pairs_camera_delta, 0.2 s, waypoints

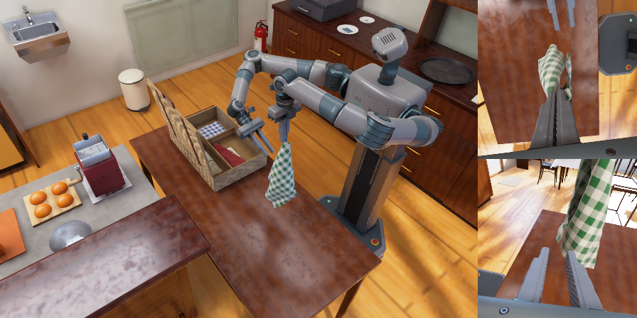R 138 -31 1608, 59 79 -15, -75 48 -45, 27. L 178 -81 1394, 5 74 67, 80 -44 42, 1. Base. Camera 1403, -1 -70 -71

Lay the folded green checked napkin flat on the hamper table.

R: position x=+16 y=+11 z=-7 rotation rx=-0.8 ry=+0.8 rz=-0.1 | L: position x=+0 y=+0 z=+0 grip=-1
